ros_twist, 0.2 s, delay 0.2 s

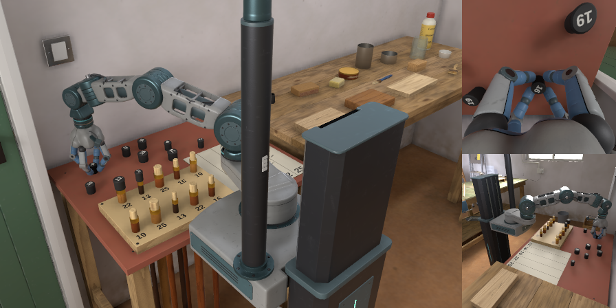R 700 204 24, 0 0 -100, 72 69 0, 28, tips 0 -22 157, 24 0 157, 0 25 157, -24 0 157. Base. Camera -580 645 827, 66 -54 -51, -64 -77 -2

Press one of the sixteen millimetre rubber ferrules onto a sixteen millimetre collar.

twist: {linear: {x: -0.018, y: -0.013, z: 0.044}, angular: {x: 0.00, y: 0.00, z: 0.00}}
gripper: {position: 0.008}
thumb: {thumb_x: 0.000, thumb_y: -0.011, thumb_z: -0.004}
index: {index_x: 0.000, index_y: 0.000, index_z: 0.001}
middle: {middle_x: 0.000, middle_y: 0.004, middle_z: 0.000}
ring: {ring_x: -0.008, ring_y: 0.000, ring_z: 0.001}
cmd_vel: {linear: {x: 0.000, y: 0.000}, angular: {z: 0.00}}
